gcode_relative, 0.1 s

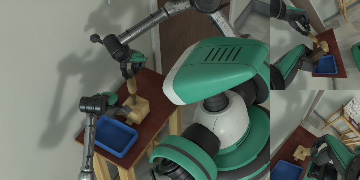R 472 -49 254, 0 17 -99, -3 -99 -17, 29, tips 14 25 124, 24 70 126, 6 67 124, -10 42 56, -22 41 51. L 424 117 223, 0 0 -100, -39 92 0, 0, tips 16 -41 123, 21 -52 124, 5 -47 123, -13 -47 122, -28 -50 108. Base. Camera -262 740 1493, 42 -46 -78, -80 -59 -9

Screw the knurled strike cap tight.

T1 G91 G1 X0.2 Y0.4 Z0.2 A-0.2 B0.1 C12.4 S34.4
T1 M100 (middle) 1.0 0.7 1.1
T1 M100 (ring) 0.0 -0.1 4.5
